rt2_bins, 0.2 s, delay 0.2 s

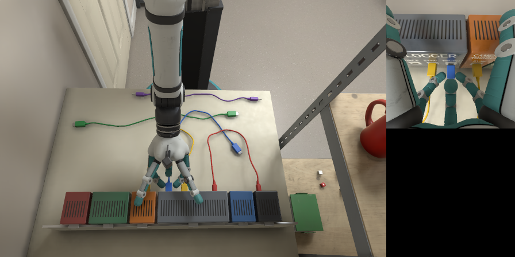R 607 -170 65, 69 -12 -72, -67 -49 -56, 94, tips 0 -125 123, 112 -36 129, 11 15 146, 13 -17 93, -17 -6 146. Base. Camera 768 -174 756, -41 13 -90, 19 98 6

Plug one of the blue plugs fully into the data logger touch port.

0 123 128 125 128 128 128 105 128 128 128 128 128 128 127 128 129 128 128 128 128 128 128 128 128 128
